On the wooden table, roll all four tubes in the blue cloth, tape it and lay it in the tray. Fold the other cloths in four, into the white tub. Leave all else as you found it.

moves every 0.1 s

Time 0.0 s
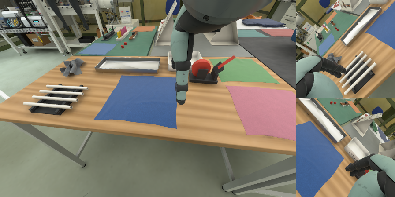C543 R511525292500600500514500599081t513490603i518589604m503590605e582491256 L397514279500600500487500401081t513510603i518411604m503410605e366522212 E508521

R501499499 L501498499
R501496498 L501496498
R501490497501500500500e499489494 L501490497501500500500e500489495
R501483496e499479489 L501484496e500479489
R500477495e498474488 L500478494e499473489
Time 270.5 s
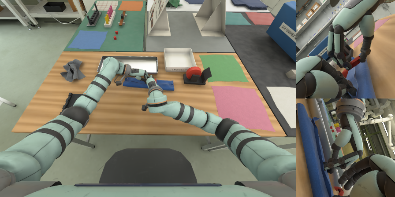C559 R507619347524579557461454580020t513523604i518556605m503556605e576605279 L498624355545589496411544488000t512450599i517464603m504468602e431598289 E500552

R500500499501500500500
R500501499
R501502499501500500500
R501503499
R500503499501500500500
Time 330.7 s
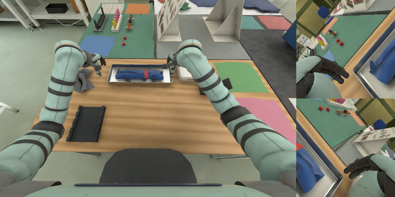C559 R529602359499600508492492599074t513496605i518582605m503582605e580595288 L439601358501600508490508401054t513494605i518427606m503428605e408600277 E500552

L471497491498502500500t500496500i500509500m500505500
L467496491t500496500i500503500m500505500
L466496491499501500500t500501500m500501500
L466496490498501500500t500496500i500501500m500503500
L466496490498502501500t500499500i500502500m500501500
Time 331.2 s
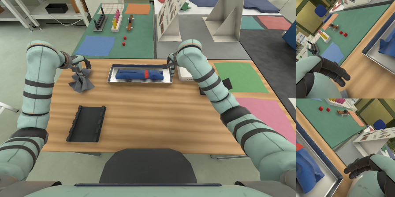C559 R529602359499600508492492599074t513496605i518582605m503582605e580595288 L420600353501600505487505401043t513489605i518432606m503434605e398598270 E500552

L466495490t500497500m500501500e486495490
L466496490499501500500t500492499i500506499m500503499e488496490
L467496490498501500500t500499500i500501500m500500499e488494490
L466496490498501501500m500499500e487493491
L467496491499502501500i500498500e488493492
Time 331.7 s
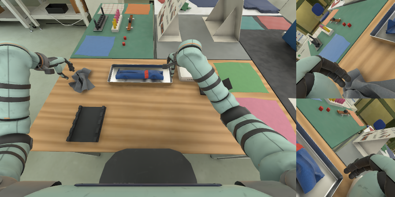C559 R529602359499600508492492599074t513496605i518582605m503582605e580595288 L401599348500600502484502401039t513486605i518435606m503434605e390595264 E500552

L469496491m500499501e490494493
L472496492499501501500e491493494
L478497493e493494497
L483496494499500500500e495495498
L489497496e497497500
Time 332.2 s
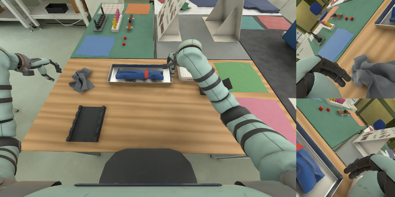C559 R529601359499600508492492599074t513496605i518582605m503582605e580595288 L388598345501600501483501402040t513487605i518435605m503434606e385592260 E500552

L494498497
L498498498
hold
hold
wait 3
L502498499
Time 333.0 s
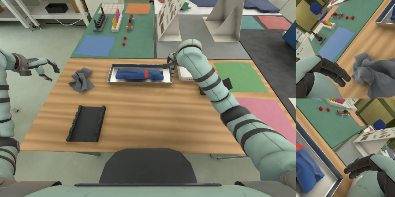C559 R529601359499600508492492599074t513496605i518582605m503582605e580595288 L387597344500600500483500401040t513487605i518435605m503434606e385592260 E500552

hold
hold
hold
L501499499500499500500t500494500i500505500m500506500
L501500500500497500500
L501501501500494501500i500505500m500506500
